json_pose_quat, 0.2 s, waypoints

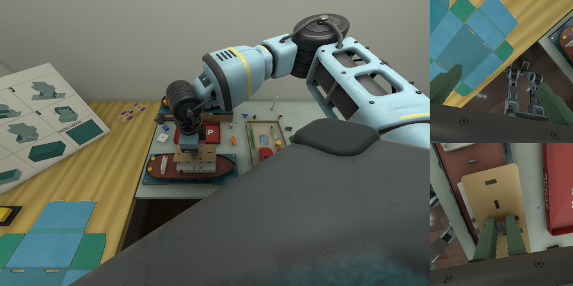R 431 -123 99, 0 0 -100, 84 -54 0, 15. L 399 297 402, 0 0 -100, 0 -100 0, 110. Base. Head -32 54. Camera 169 -39 516, 49 -31 -81, -54 -84 0
{"right": {"position": [0.431, -0.123, 0.099], "rotation": [0.002, 0.876, 0.482, 0.002], "gripper": 0.015}, "left": {"position": [0.399, 0.297, 0.402], "rotation": [0.001, 1.000, 0.000, 0.001], "gripper": 0.110}, "base": [0.000, 0.000, 0.000], "head": [-0.566, 0.950]}

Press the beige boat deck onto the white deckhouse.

{"right": {"position": [0.413, -0.111, 0.089], "rotation": [0.000, 0.876, 0.482, 0.000], "gripper": 0.010}}
